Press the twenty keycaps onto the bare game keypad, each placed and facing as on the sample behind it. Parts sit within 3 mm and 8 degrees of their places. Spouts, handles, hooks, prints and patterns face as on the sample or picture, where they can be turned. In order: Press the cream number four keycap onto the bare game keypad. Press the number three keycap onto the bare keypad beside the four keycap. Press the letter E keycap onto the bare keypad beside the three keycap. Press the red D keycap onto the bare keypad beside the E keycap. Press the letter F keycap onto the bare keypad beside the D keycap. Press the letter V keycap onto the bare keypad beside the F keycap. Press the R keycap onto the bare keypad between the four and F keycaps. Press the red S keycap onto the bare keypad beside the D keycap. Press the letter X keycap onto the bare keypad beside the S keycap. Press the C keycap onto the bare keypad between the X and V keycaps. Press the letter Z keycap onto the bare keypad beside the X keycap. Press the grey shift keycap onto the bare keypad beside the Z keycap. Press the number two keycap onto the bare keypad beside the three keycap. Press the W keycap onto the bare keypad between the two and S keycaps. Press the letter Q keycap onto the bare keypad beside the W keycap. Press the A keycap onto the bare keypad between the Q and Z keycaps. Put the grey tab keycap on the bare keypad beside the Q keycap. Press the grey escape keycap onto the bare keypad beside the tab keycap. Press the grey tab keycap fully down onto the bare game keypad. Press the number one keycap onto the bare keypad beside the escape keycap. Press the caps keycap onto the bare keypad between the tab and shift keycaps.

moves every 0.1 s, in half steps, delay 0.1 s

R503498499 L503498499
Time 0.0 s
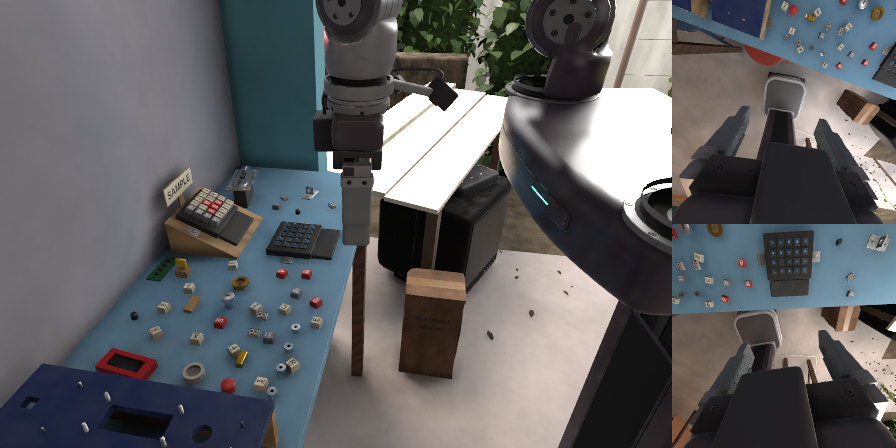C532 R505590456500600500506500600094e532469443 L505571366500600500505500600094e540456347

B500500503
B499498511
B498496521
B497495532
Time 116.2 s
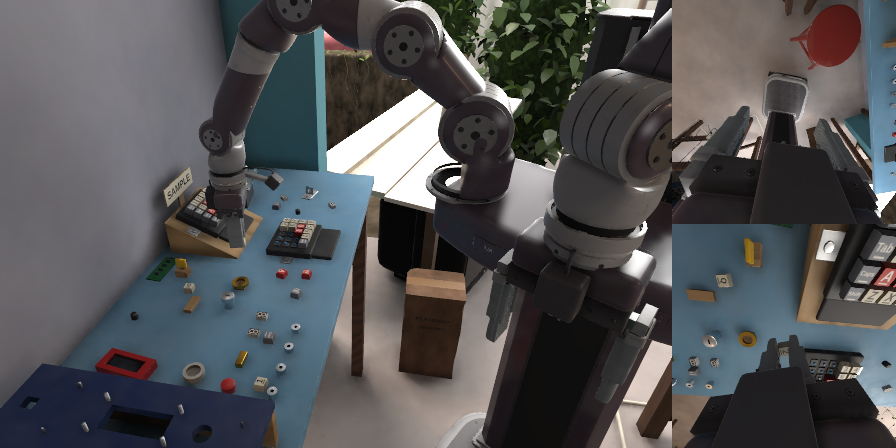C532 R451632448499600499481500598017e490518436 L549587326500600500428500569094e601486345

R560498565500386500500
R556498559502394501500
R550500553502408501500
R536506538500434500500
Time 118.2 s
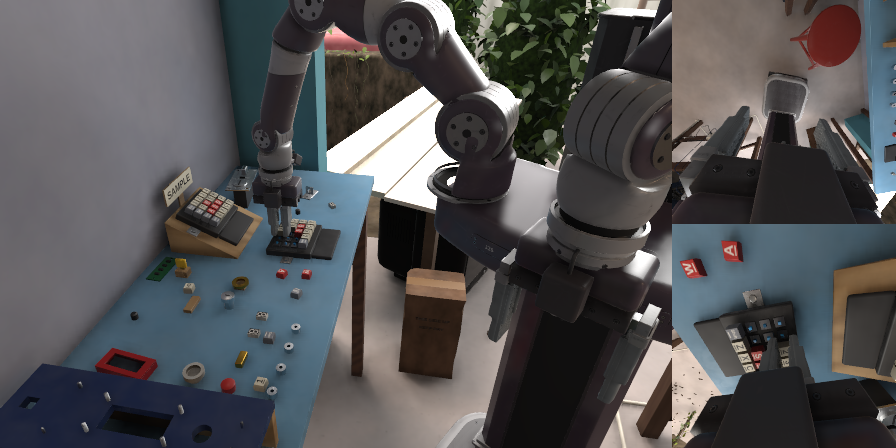C532 R469640467499600501402499520016e496521451 L550587326500600500428500569094e601486345

hold
R501508498498500499512
R501502498
R501500498
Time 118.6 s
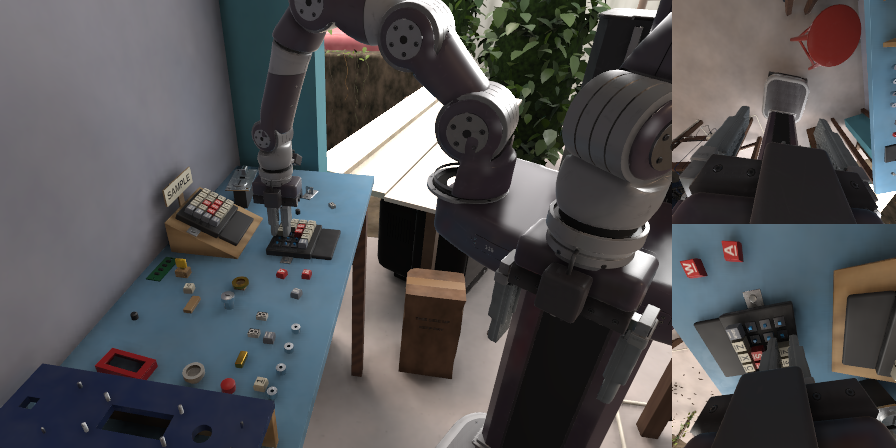C532 R469640467500600500402500520016e496521451 L550587326500600500428500569094e601487345

R501498498
hold
R501494496
R505478491
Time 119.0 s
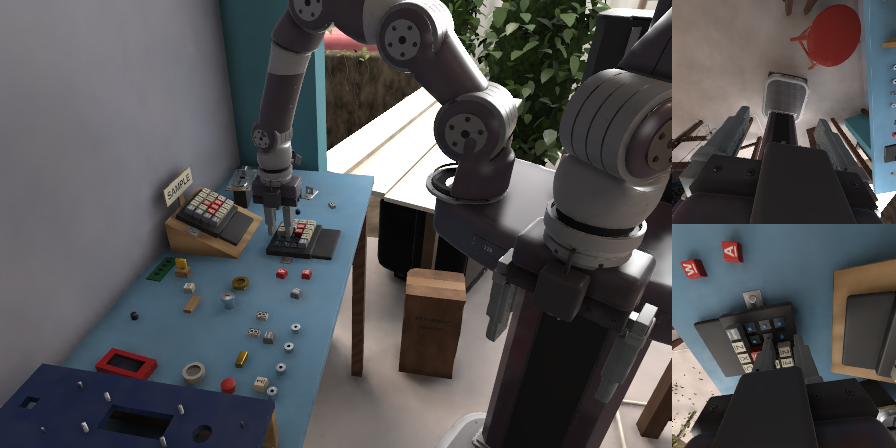C532 R469640467500600500402500520028e496521451 L550587326500600500428500569094e601487345

R514464477
R528466448500502500500
R542478419500504500500
R551490399500504500500
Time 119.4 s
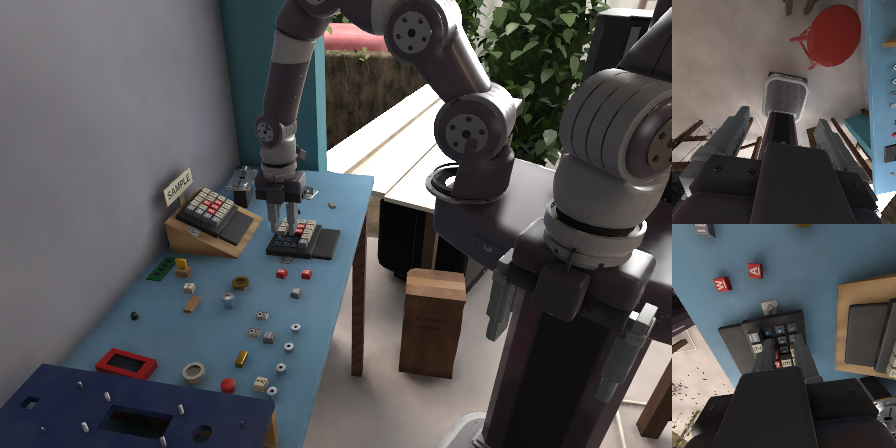C532 R472634459500600500402500521028e498514446 L550587326500600500428500569094e601486345

R555498394500504500500
R547512411
R535524434499504497500
R521528463
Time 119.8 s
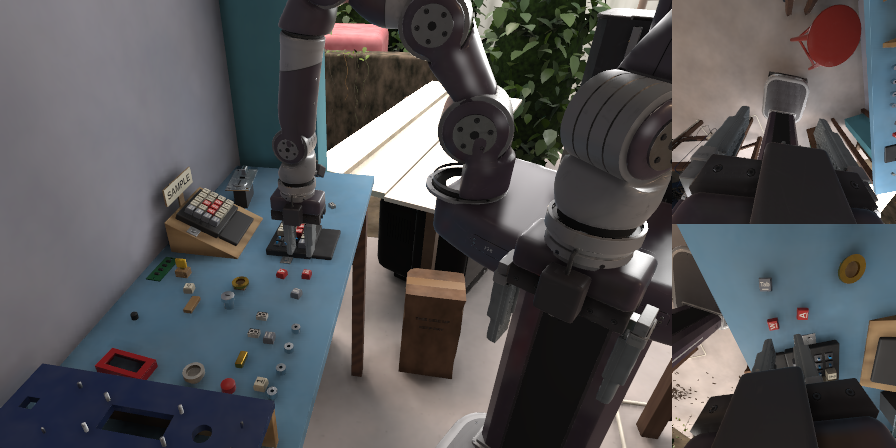C532 R482636439499600501403499523028e499510434 L550587326500600500428500569094e601487345

R509524486
R504514495
hold
hold
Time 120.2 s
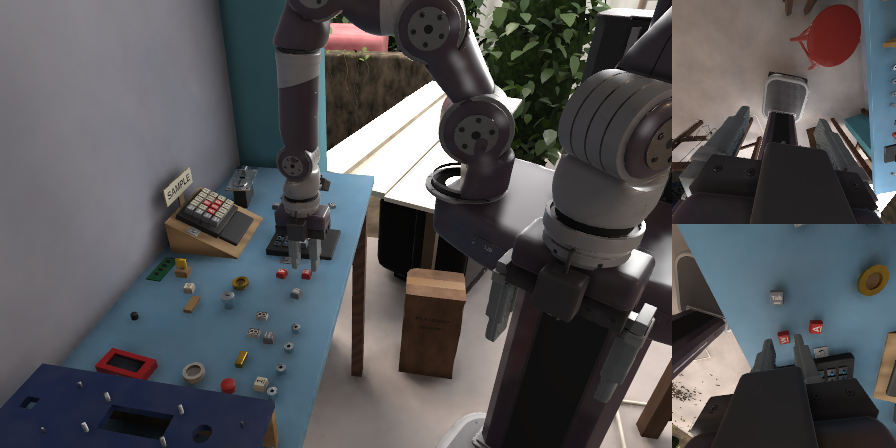C532 R484640436500600500403500524028e496514432 L549587326500600500428500569094e601487345

hold
R500516500
R500532500
R502526501e496526501 Le500498500
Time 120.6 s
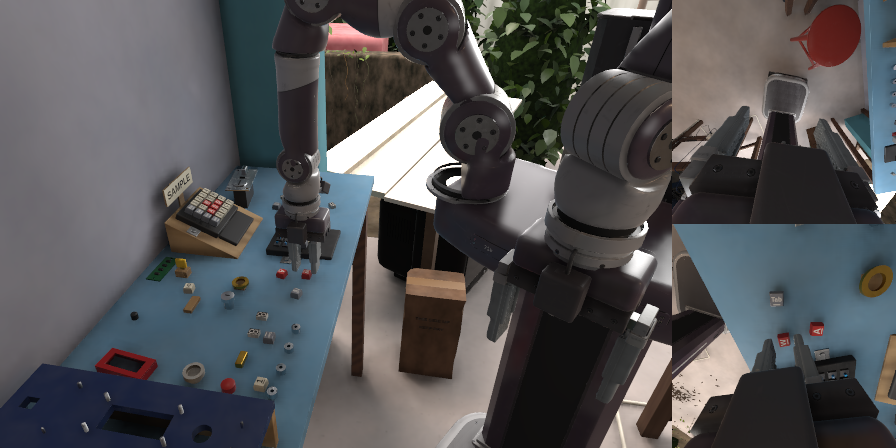C532 R484643435501600500403501524028e495515432 L550587326500600500428500569094e601486345

R502512501501500503484e504514499
Re503504499
hold
hold
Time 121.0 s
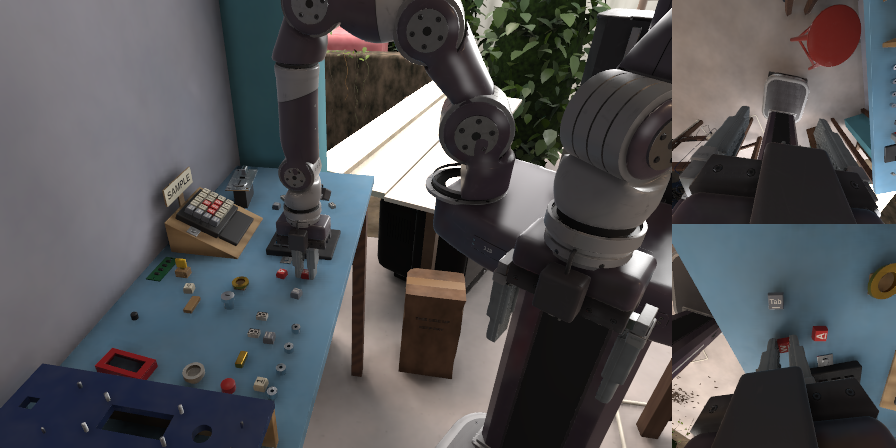C532 R484645436500600500403500524017e494519432 L550587326500600500428500569094e601486345

hold
hold
hold
R501478503500506500500
R500458506500518500500
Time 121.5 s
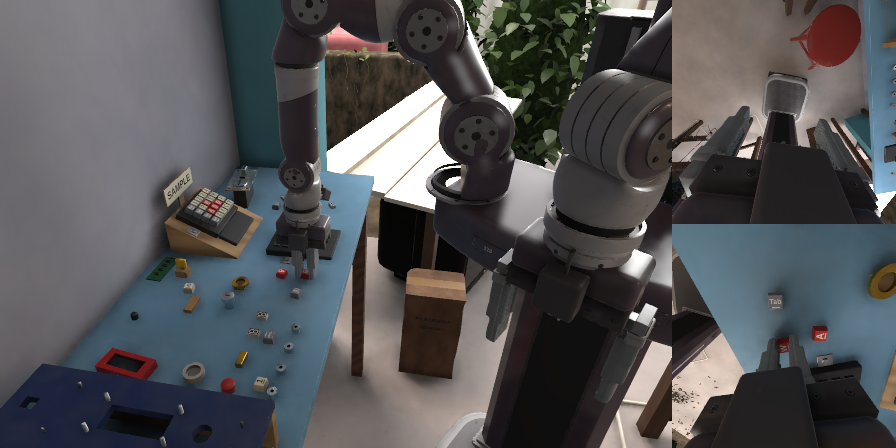C532 R484645436500600500403500524017e494519432 L549587326500600500428500569094e601486345

R497446514500544500500
R494446523500570500500
R493464533500592500500
R491486539501606498500
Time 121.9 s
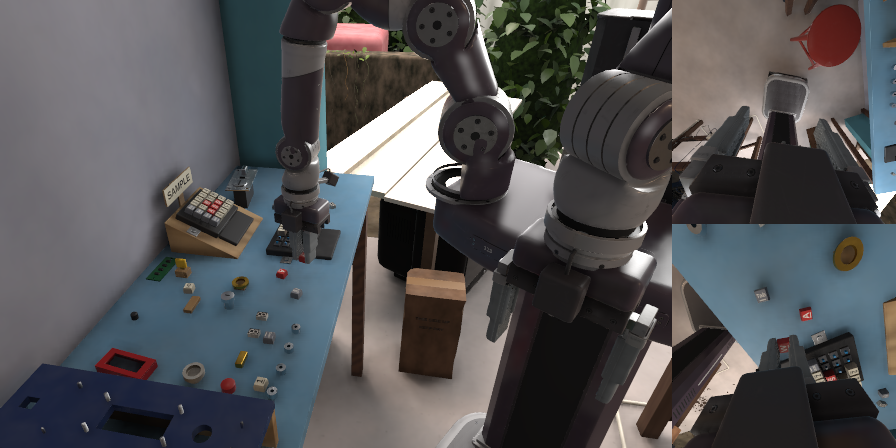C532 R483635439499600500415499553017e500510433 L550587326500600500428500569094e601486345

R488498540501614498500
R488500540500614500500
R488498540500614500500
R488498540500614500500
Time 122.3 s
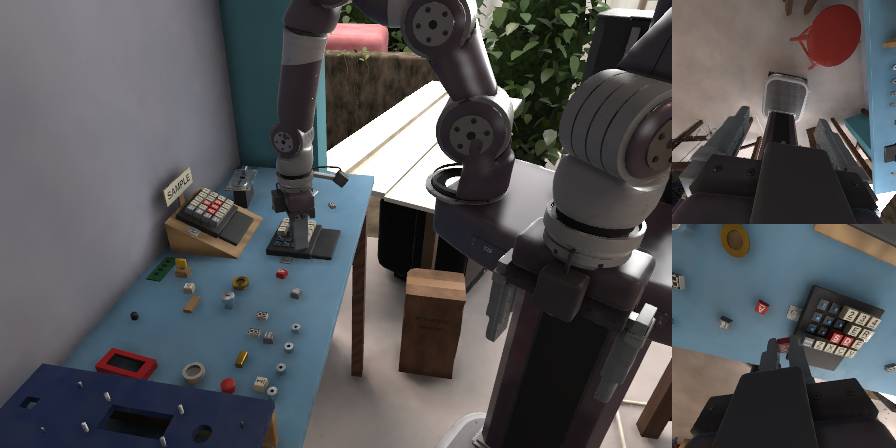C532 R480634448500600500481500598017e501510438 L549587326500600500428500569094e601486345

R488498540502614501500
R488498540502616501500
R488498540502616501500
R489498538500612500500
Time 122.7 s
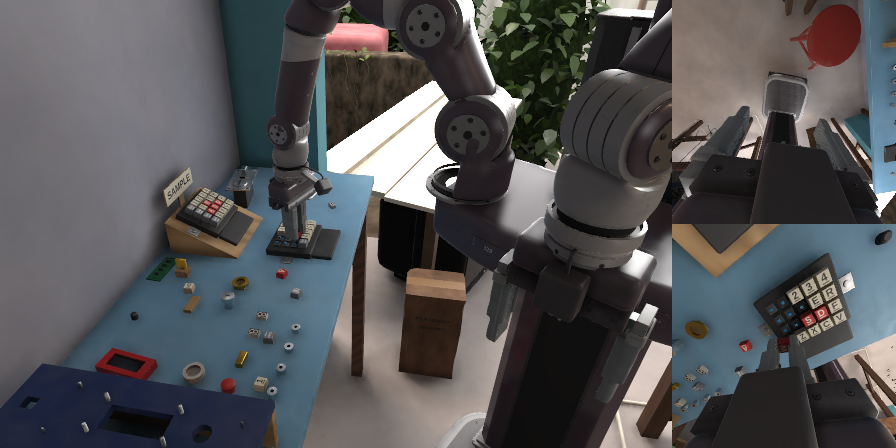C532 R477634457500600500563500578017e502512444 L550587326500600500428500569094e601486345

R489498538500610500500
R490498537501606498500
R495502528500582500500
R495506520502556501500
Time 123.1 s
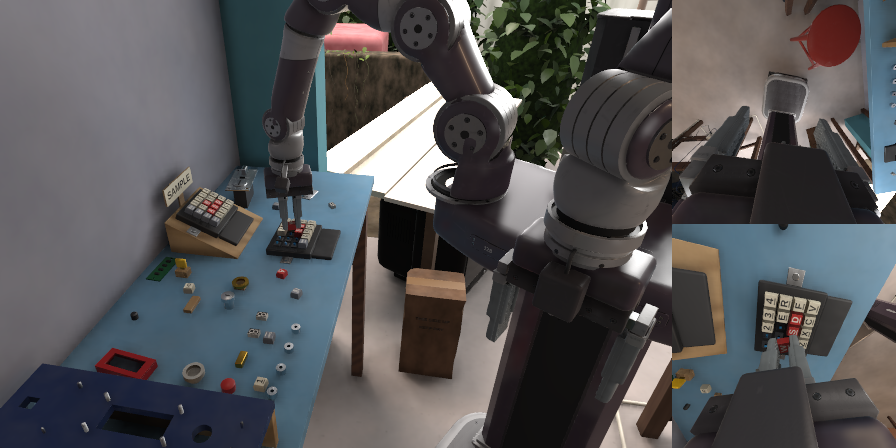C532 R475634465500600499600500507017e501514448 L550587326500600500428500569094e601486345

R499510510502530501500
R501510503
hold
R503500499500500500500
